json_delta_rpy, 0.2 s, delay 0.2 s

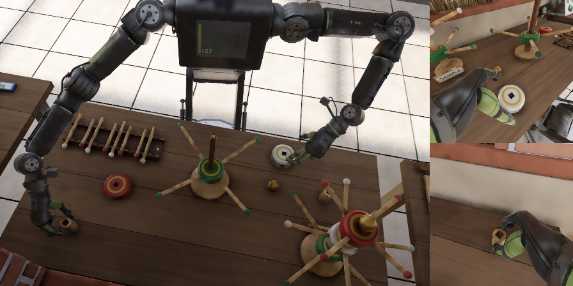R 589 -471 49, 12 50 -86, 98 -21 1, 29, tips 16 23 124, 24 67 125, 6 67 125, -10 40 63, -21 39 56. L 298 290 89, -25 -45 -86, -88 47 1, 96, tips 15 12 123, 24 -106 124, 7 -106 125, -10 -40 66, -21 -39 60. Base. Camera 893 -44 1073, -52 3 -85, -2 100 5

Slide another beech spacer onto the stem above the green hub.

{"right": {"position": {"x": -3.6, "y": 16.2, "z": 33.3}, "rotation": {"roll": 0.1, "pitch": 0.5, "yaw": 2.0}, "grip": 0.14, "ring": {"ring_x": 0.0, "ring_y": 0.0, "ring_z": -1.0}, "little": {"little_x": -0.3, "little_y": 1.2, "little_z": -0.6}}}
